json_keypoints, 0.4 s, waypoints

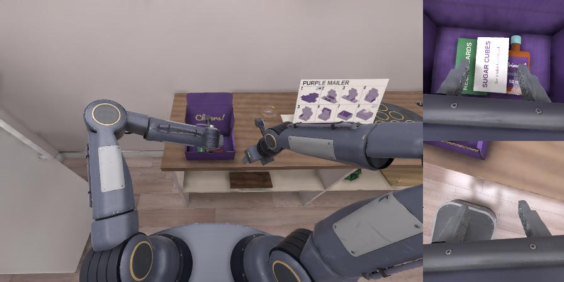R 398 -163 950, 29 12 -95, 36 -93 -1, 67. L 545 7 864, 57 1 -82, 1 -100 0, 66. Base. Head 0 52. Camera 48 0 1510, 61 0 -79, 0 -100 0
{"right": {"points": [363.3, -177.5, 1064.3, 382.0, -122.9, 950.5, 413.2, -203.9, 949.9]}, "left": {"points": [476.5, 6.2, 962.9, 545.5, -35.9, 864.3, 544.6, 50.3, 864.5]}, "base": [0.0, 0.0, 0.000], "head": [0.000, 0.908]}

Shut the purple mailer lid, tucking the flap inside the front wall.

{"right": {"points": [404.8, -180.9, 1056.2, 402.4, -122.0, 943.1, 457.8, -188.6, 940.4]}, "left": {"points": [443.5, 14.4, 1023.8, 512.7, -28.0, 925.4, 514.3, 58.1, 927.1]}, "base": [-0.1, -0.1, 0.000], "head": [-0.002, 0.908]}
